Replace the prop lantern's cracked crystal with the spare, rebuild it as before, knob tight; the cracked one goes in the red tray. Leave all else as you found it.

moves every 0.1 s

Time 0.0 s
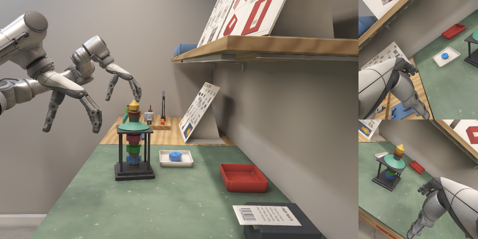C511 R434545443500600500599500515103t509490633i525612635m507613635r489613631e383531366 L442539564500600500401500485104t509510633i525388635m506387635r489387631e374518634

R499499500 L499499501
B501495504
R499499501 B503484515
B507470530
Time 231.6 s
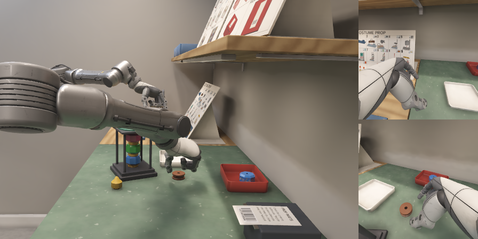C511 R506581475488585551597500523037t513514634i516588636m506547580r489543571e442518371 L477553574527584454413500450040t512488634i516411635m507453580r489457571e356522614

R499499500
hold
hold
hold
R497505508
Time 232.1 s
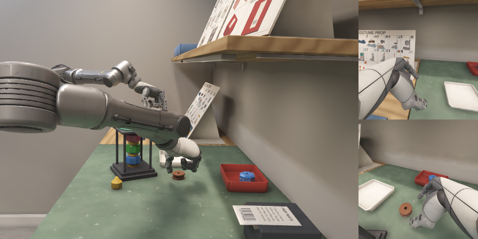C511 R506581475488585552597499523037t513514634i516588636m506547580r489543571e442518371 L477552574527584454413500450040t512488634i516411635m507453580r489457571e356522614

R495512516500500501500i500498500
R495515519t501503500i500495500
R496514517e510501516
R496510512i500495500e508499514
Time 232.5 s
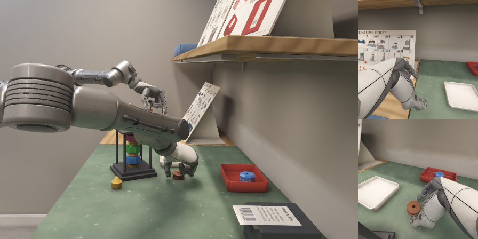C511 R504588482487585552597501523033t513516634i517584636m506547580r489543571e445519377 L477553575527584454413500450040t512488634i516411635m507453580r489457571e356522614

R497506508t501502500i500494500
R498502504t501502500i500494500
Rt501503500i500494500
R499499500t501504500i500493499
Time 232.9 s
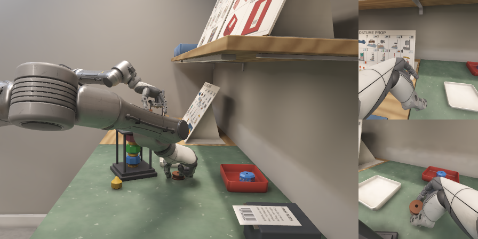C511 R504589484487585552597501523027t513519634i517577636m506547580r489543571e446519379 L477553574527584454413500450040t512488634i516411635m507453580r489457571e356522614

Rt501504500i500493499
Rt501504500i500494500
Ri500497499
Rt500508499i500493498m500500497r500501498
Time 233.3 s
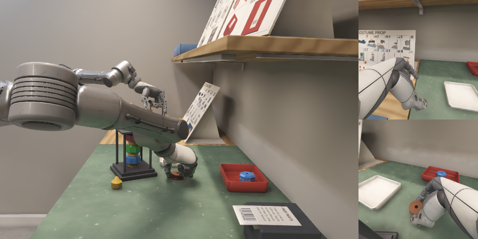C511 R504589484487585552597500523024t514520634i517574636m506547580r489543571e446518379 L477553574527584454413500450040t512488634i516411635m507453580r489457571e356522614

Rt501512498i501489497r500500497
Rt501512498m500500496r500500497
Rt501513498i502489498m500500497r500500497
R498498501t500512498m500500497r500500497
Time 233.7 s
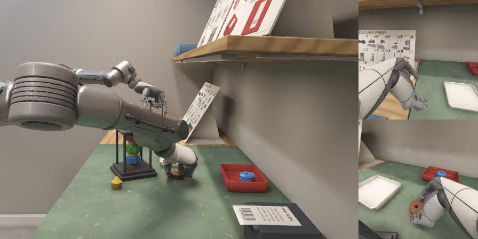C511 R504589484488585552597500523023t514521634i517573635m507547576r489543567e446518379 L477553574527584454413500450040t512488634i516411635m507453580r489457571e356522614

R498490501t500512498i501488497m500500497r500500497
R498480500t501512498m500500497r500500497
R497467498t501512498m500500497r500501497
R494457497t500512498m500500497r500501497
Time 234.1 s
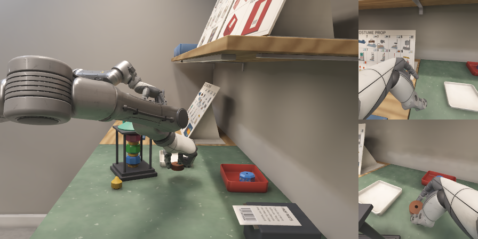C511 R504581484488585552597500523023t514521634i516573635m507547572r489544564e445516378 L477553574527584454413500450040t512488634i516411635m507453580r489457571e356522614

R492449496t501512498m500500497r500501497
R490445496t501512498m500500497r500501498e489481493
R486444497t501512498m500501497e488480494
R481446500t500512498r500502499e489482495
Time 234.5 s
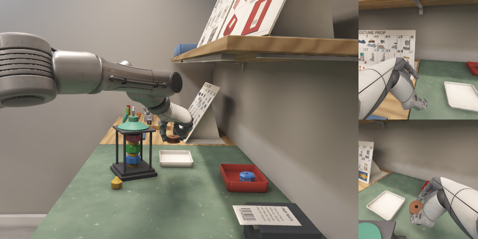C511 R499556482488585552597500522023t514521634i516573635m507548568r489545561e439507373 L477553574527584454413500450040t512488634i516411635m507453580r489457571e356522614

R475450503t500512498e489482497
R469454507t500512498
R462460512t500512498
R458466515t500513498
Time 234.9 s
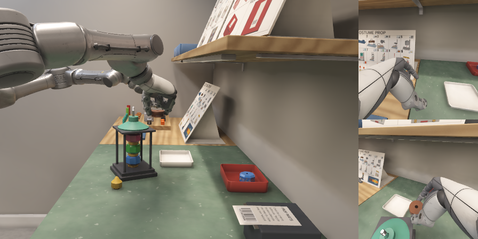C511 R485537485488585552597500522023t514521634i516573635m507548568r489547560e434499371 L477552574527584454413500450040t512488634i516411635m507453580r489457571e356522613

R458472515t500513498
R461477514t500512498
R469485512t500512498
R477492510t500513498
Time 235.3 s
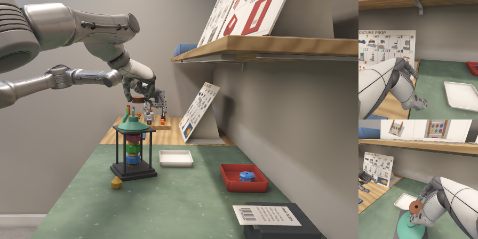C511 R470529490488585552597500522023t514521634i516573635m507548568r489547560e431493373 L477552575527584454413500450040t512488634i516411635m507453580r489457571e356522613

R484498507t500513498e500493506
R489502505t500513498
R494502503t500513498
R497501501t499512498
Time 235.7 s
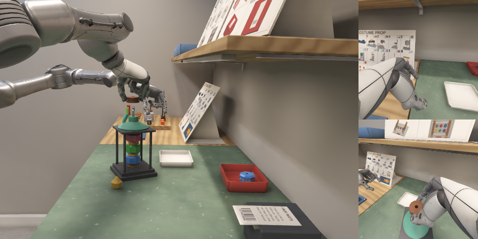C511 R466530492488585552597500523023t514521634i516573635m507548568r489547560e431491374 L477553575527584454413500450040t512488634i516411635m507453580r489457571e356522613

Rt499512498
Rt499513498
Rt499513498
Rt499513498
Rt499513498
R500503499t499513498
R500507498t499513498
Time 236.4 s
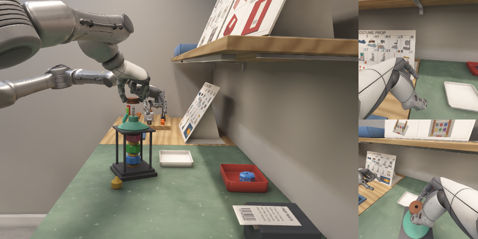C511 R467531492488585551597500523023t514521634i516573635m507548568r489547560e431492374 L477553575527584454413500450040t512488634i516411635m507453580r489457571e356522613

R500508498t499513498
R499508499t499513497
R499510500t499513497
R499511500t498513497
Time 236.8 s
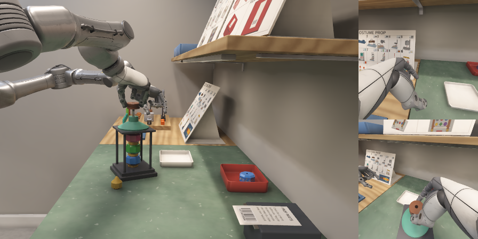C511 R467535491488585552597500523023t514521634i516573635m507548568r489547560e432493373 L477553575527584454413500450040t512488634i516411635m507453580r489457571e356522613

R499511499t498512498
R499510499t498512498
R499509499t498512498
R498507499t499509498i502492498
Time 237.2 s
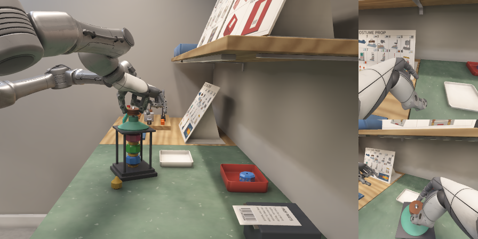C511 R467540491488585552597500523023t514521634i516573635m507548568r489547560e432494373 L477553575527584454413500450040t512488634i516411635m507453580r489457571e356522613

R499504499t499503500i500497500
Rt500499500i499500500
Ri499500500
Rt500499500i500501500
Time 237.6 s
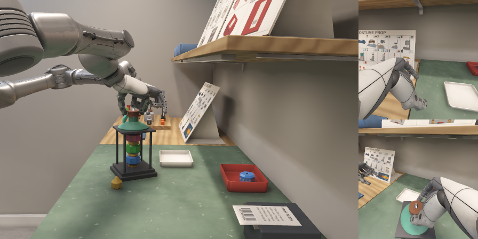C511 R467541491488585552597500523026t513520634i516575636m507548568r489547560e433495373 L477553575527584454413500450040t512488634i516411635m507453580r489457571e356522613

Rt500499500
Rt500497500i501503500
Rt499494500i500508500m500499504r500499503
Rt499492500i500512500m500499506r500499506
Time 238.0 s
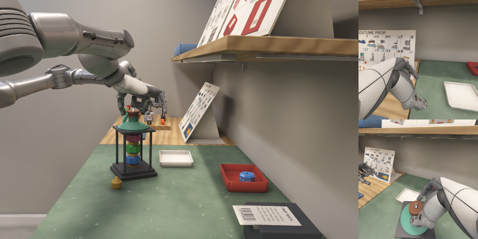C511 R467540491488585552597500523032t513516634i516580636m507548570r489546562e432495373 L477553575527584454413500450040t512488634i516411635m507453580r489457571e356522613

Rt499495500m500500507r500499506
Rt500499500m500500507r500499506
R499498499t500502500m500500506r500498505
R500493492r500498504
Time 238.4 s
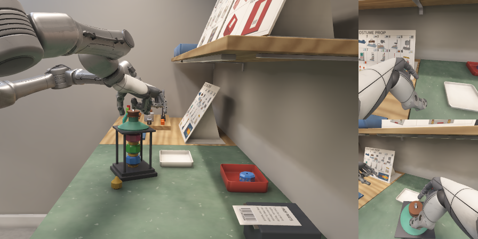C511 R467540491488585551597500523038t512513634i516588636m507547578r489544570e432495373 L477553575527584454413500450040t512488634i516411635m507453580r489457571e356522613

R502486484m500500503
R505485477498498499500
R507489472496495498500e489504484
R510501469492492498500
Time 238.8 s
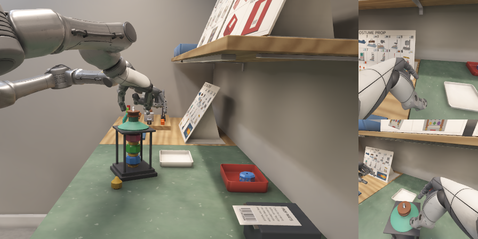C511 R470535480487587547596499527037t513514634i516588636m507547580r489543571e428496366 L477552574527584454413500450040t512488634i516411635m507453580r489457571e356522613

R509513468489489497500
R503527472487488496500
R495535476487487495500
R487542482488487494500
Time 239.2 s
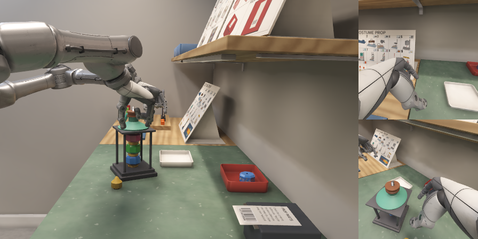C511 R471549468487595528589499545037t513514634i516588636m507547580r489543571e426501360 L477553574527584454413500450040t512488634i516411635m507453580r489457571e356522613

R482545485489488494500
R480545488489489494500e500505497
R480543490488488494500
R481536493489488493500
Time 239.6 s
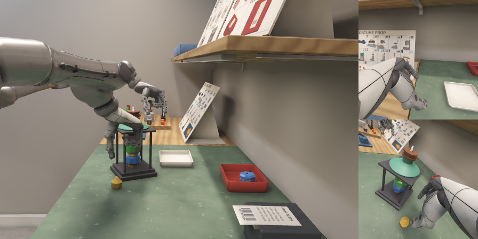C511 R463568462493599510580499560037t513514634i516588636m507547580r489543571e425504358 L477552574527584454413500450040t512488634i516411635m507453580r489457571e356522613

R484529495490489493500
R489519497493492495500
R493511498495495497500
R496505499
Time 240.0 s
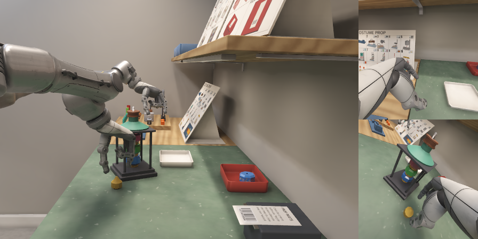C511 R460576460500600500573500568037t513514634i516588636m507547580r489543571e427505359 L477553574527584454413500450040t512488634i516411635m507453580r489457571e356522613

hold
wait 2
Rt500499500i500501500
Rt499494501i502508501m499501512
Rt498486501i505514501m498513536
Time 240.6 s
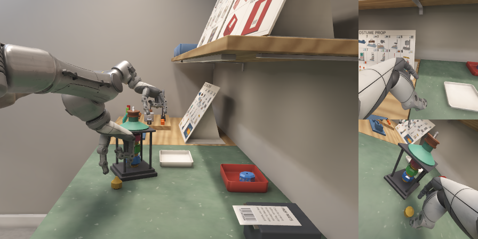C511 R460576460500600500573500568039t512513634i516590636m506547583r489543571e427505359 L477553574527584454413500450040t512488634i516411635m507453580r489457571e356522613

Rt497480500i508521500m499545551
Rt497482498i506514499m501560540
Ri505510499m502549519
Rm502527503
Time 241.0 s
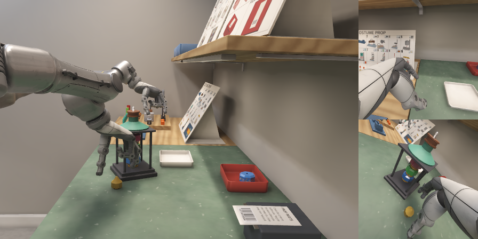C511 R460576460500600500573500568099t509491633i524610635m506603636r489543571e427505359 L477553574527584454413500450040t512488634i516411635m507453580r489457571e356522613

hold
Rm500504499
R499505500t501504501i500498500m500496499
R498515501t501508501i500495500m500492500
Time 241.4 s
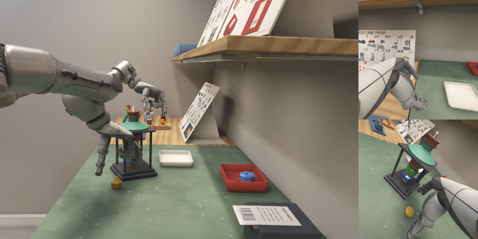C511 R460576460500600500573500568103t509490633i526611635m507612636r489543571e427505359 L477552574527584454413500450040t512488634i516411635m507453580r489457571e356522613

R498522501t502510501i500493500m500489500
R499523500t502510500i500495499m500489500
R499519499500500499500t500502500i500504498m500495500e507503507
R498512499t500503500i500503499m500496500
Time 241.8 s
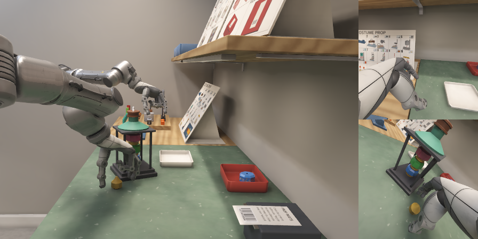C511 R460586460500600500573500568082t511502634i525601636m507599635r489543571e430507361 L477553575527584454414500450040t512488634i516411635m507453580r489457571e356522613

R498506500t501503500i500499499m500495500
Rt500503500i500496500
Rt500503500i500496500m500495500
Rt500503500i500495500m500495500
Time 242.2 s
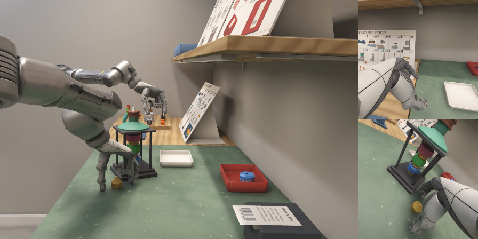C511 R459588460500600500573500568077t511504634i525601636m507594635r489543571e431508361 L477552574527584454413500450040t512488634i516411635m507453580r489457571e356522613

Rm500495500
Rt500503500i500496500m500495500
Rt500503500i500495500m500495500
Rm500495500
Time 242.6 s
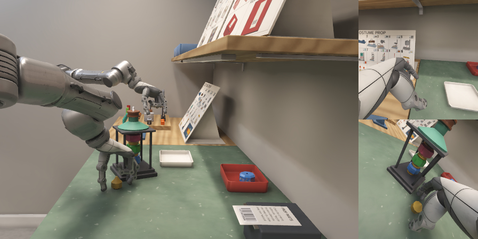C511 R459588460500600500573500568067t512508634i525595636m507587635r489543571e430508361 L477552574527584454413500450040t512488634i516411635m507453580r489457571e356522613

Rt501503500i500496500m500495500
R499500500t501503500i500495500m500495500
Rt501503500m500495500
Rt501504500i500495500m500495500
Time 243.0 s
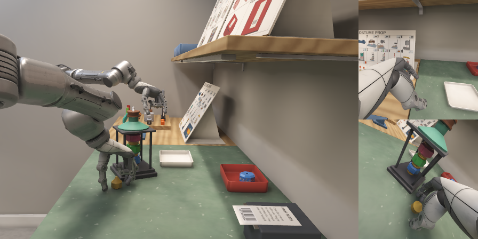C511 R459589460500600500573500568059t512511634i525590636m507582635r489543571e431508361 L477553574527584454413500450040t512488634i516411635m507453580r489457571e356522613

Rt501504500i500495500m500495500
Rt501504500i500495500m500495500
Rt501505500i500495500m500495500
Rt501505500i501495500m500495500
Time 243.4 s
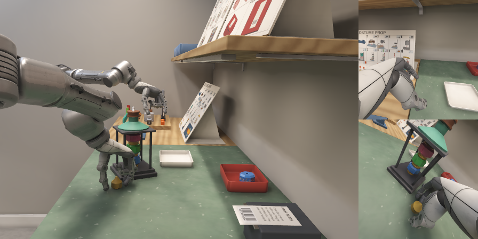C511 R459589460500600500573500568048t513515634i525584636m507576635r489543571e431508361 L477553574527584454413500450040t512488634i516411635m507453580r489457571e356522613

Rt501505500i501495500m500495500
Rt501505500i500495500m500495500
Rt501505500i500494500m500495500
Rt501505500i500494500m500495500
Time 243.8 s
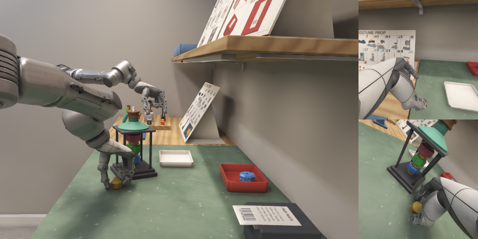C511 R459589460500600500573500568034t514522634i526577636m507569635r489543571e431508361 L477553574527584454413500450040t512488634i516411635m507453580r489457571e356522613

Rt501505500i500494500m500495500
R499500500t500501500i500494500m500499500
Ri500494500m500500499
Ri500494500
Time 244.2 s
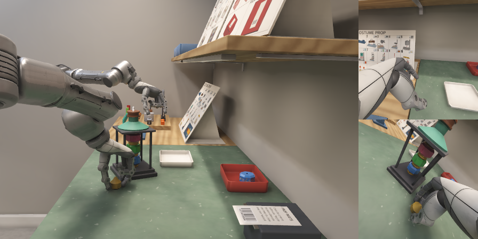C511 R459589460500600500573499568029t514523634i526569636m507567636r489543571e431508362 L477552574527584454413500450040t512488634i516411635m507453580r489457571e356522613

Ri500494500
R499495500i500494500
R499486500t501505499i499498499m500499499
R501476499t501512498i499497498m500496499r500500499
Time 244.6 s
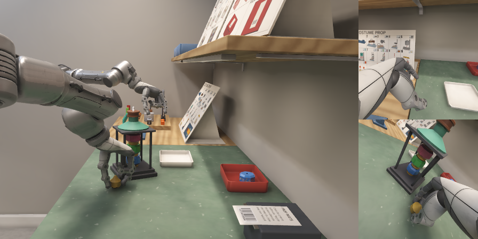C511 R459586460500600500573500568027t514523634i526565636m507567635r489543571e430507361 L477553574527584454413500450040t512488634i516411635m507453580r489457571e356522613

R502469497t502518497i498495498m500494498r500500497
R505465494t501513497i499494498m500495498
R508464491t501512498i499493498m500494498r500500497
R509463491t501513497i499491497m500493497r500500497
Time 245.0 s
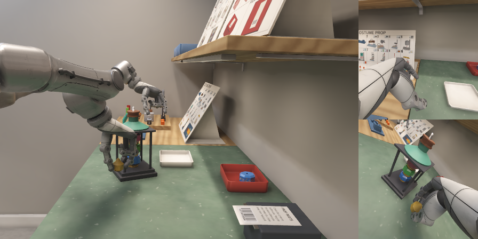C511 R462572458500600500573499568024t515526634i526566636m507567635r489543568e425505357 L477552574527584454413500450040t512488634i516411635m507453580r489457571e356522613

R509461494t501515497m499492497r500500497
R508458502t501517496i498491497r500500497e499489505
R507453512t501517496r500501497e505484514
R505452521t501517496m500493497r500501497
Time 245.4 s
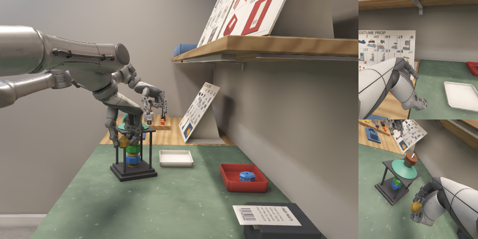C511 R466554459500600501573499568024t514526634i526566635m506567635r489544564e423501358 L477552574527584454413500450040t512488634i516411635m507453580r489457571e356522613

R503453528t501517496
R501456533t501516496r500501498
R500460536t501516496
R499467538t501516496r500501499e515479537
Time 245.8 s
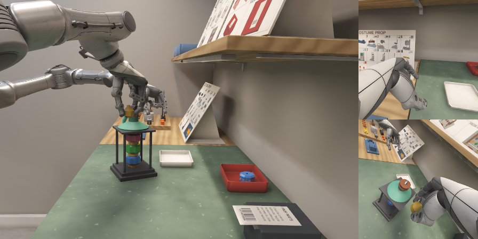C511 R467535472500600500573500568024t515526634i526566635m506567635r489545561e429493370 L477553574527584454414500450040t512488634i516411635m507453580r489457571e356522613

R499476538t501516496r500502499e514481537
R499487534t501516496e513487534
R499498530t500516496e512493529
R499504524t500516496e510496523
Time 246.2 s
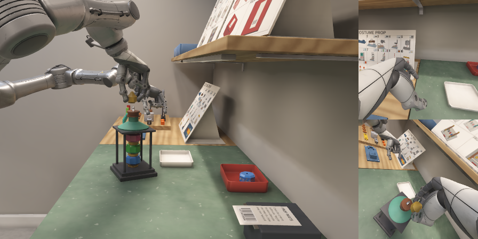C511 R466529487500600500573500568024t515526634i526566635m506567635r489547560e434486384 L477553575527584454414500450040t512488634i516411635m507453580r489457571e356522613

R499504516t500516496
R499502508t500516496
Rt500516496
R499500500t500516496
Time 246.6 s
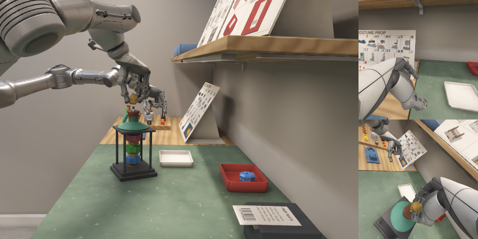C511 R466531492500600500573500568024t515526634i526566635m506567635r489547560e435486388 L477553575527584454413500450040t512488634i516411635m507453580r489457571e356522614

Rt500516496
Rt500516496
Rt500516496
Rt500516496
R499500500t500516496
R500504500t500516496
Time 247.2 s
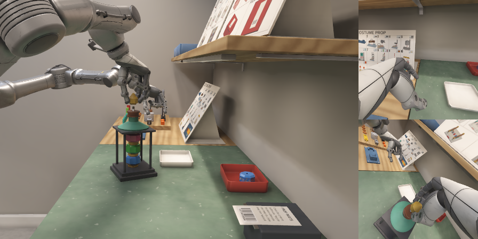C511 R466531492500600500573500568024t515526634i526566635m506567635r489547560e435486388 L477553575527584454413500450040t512488634i516411635m507453580r489457571e356522614

R500507500t500516496
R500507500t499516496
R499506500t499516496
R499506500t499516496
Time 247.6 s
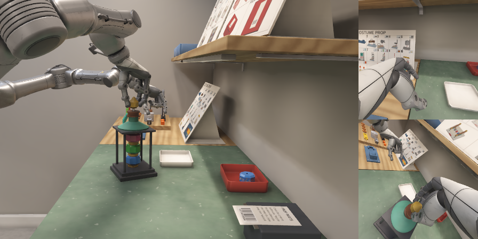C511 R466534493500600500573500568024t515526634i526566635m506567635r489547560e436487389 L477553575527584454413500450040t512488634i516411635m507453580r489457571e356522614

R499504499t499516496
Rt499517496
Rt499517496
Rt499517496
Rt499517496
R499501499499504500500t500522494i498489496m500491496
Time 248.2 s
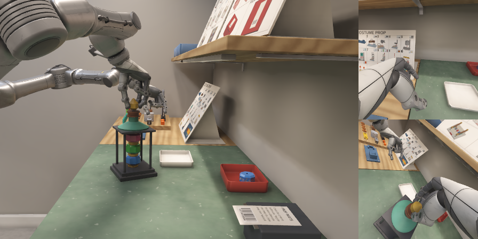C511 R466535493500600500573499568024t514526634i526565635m506566634r489547560e436487388 L477553575527584454413500450040t512488634i516411635m507453580r489457571e356522614

R499501499499513500500t500523494m500490496
R499501499500525500500t500523493i498488496
R499501498500535500500t500523493e493477527
R499501498499542500500t500523493
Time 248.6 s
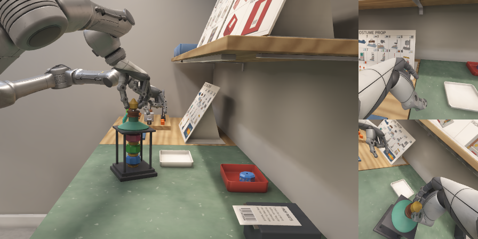C511 R467535492500600500591500541023t515526634i526565635m507566634r489547560e434481395 L477553574527584454413500450040t512488634i516411635m507453580r489457571e356522614

R499501498499544500500t499523494
R499501498499544500500t499523494
R498501498499545500500t499523494e497484548
R498501498499545500500t499523494
